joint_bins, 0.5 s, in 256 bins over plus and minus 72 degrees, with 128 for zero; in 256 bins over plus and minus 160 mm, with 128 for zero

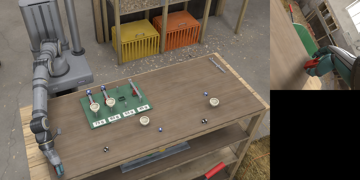R joints 17 67 6 37 14 35 -43, 730 -131 43, 14 -14 -98, 96 26 10, 38, tips 13 14 104, 20 64 105, 5 64 105. Torso joints 531. Base. Camera 1419 -42 1160, -65 26 -72, 38 93 -1

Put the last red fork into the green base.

128 128 128 128 128 128 128 71 128 137 127 127 121 127 128 121 127 128 128 128 128
